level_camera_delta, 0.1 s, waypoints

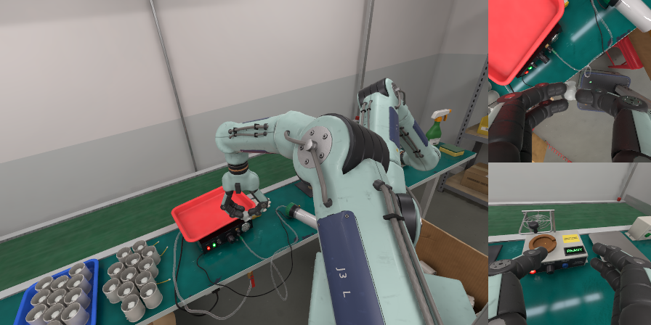R 572 629 1000, -18 47 86, 98 0 21, 80, tips 0 -52 177, 15 51 178, -15 51 178. L -60 535 583, 0 100 0, 99 0 -17, 12, tips 0 21 159, 15 -14 160, -15 -13 160. Camera 764, -6 50 86, 99 12 0

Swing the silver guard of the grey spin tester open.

R478513528500499499500t500500500i500500500m500500500 L500500500500500500488t500495498i500504498m500504498
